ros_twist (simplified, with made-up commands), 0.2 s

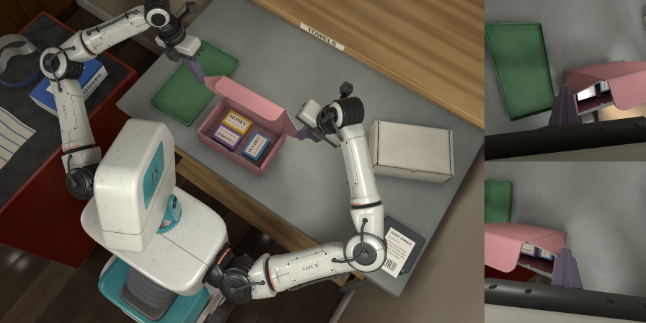R 467 -176 171, 7 33 -94, 1 -94 -33, 0. L 472 166 171, 7 -34 -94, -3 -94 33, 0. Base. Camera -35 -298 1204, 31 20 -93, 53 -85 0

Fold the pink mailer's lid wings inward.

right_twist: {linear: {x: -0.065, y: 0.044, z: -0.006}, angular: {x: 0.00, y: 0.00, z: 0.00}}
right_gripper: {position: 0.004}
left_twist: {linear: {x: -0.067, y: -0.041, z: -0.009}, angular: {x: 0.00, y: 0.00, z: 0.00}}
left_gripper: {position: 0.000}
cmd_vel: {linear: {x: 0.000, y: 0.000}, angular: {z: 0.00}}
